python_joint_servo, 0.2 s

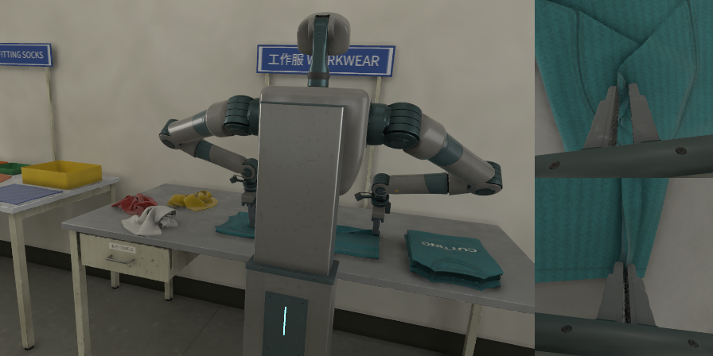R joints 57 48 -95 126 -154 78 -3, 525 -210 837, 47 1 -88, 88 2 47, 4. L joints 65 63 -110 139 33 -72 0, 390 297 839, 26 0 -97, 97 1 26, 15. Torso joints 796. Base. Camera -1032 -194 1375, 93 29 -22, 30 -95 5
right.servo_j([1.003, 0.833, -1.661, 2.202, -2.687, 1.354, -0.052])
right.gripper.move(0.004)
left.servo_j([1.141, 1.101, -1.928, 2.427, 0.580, -1.260, -0.001])
left.gripper.move(0.015)
torso.move(0.796)
base.move(0.000, 0.000, 0.000)

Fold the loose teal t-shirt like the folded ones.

right.servo_j([1.003, 0.833, -1.661, 2.202, -2.690, 1.355, -0.051])
right.gripper.move(0.015)
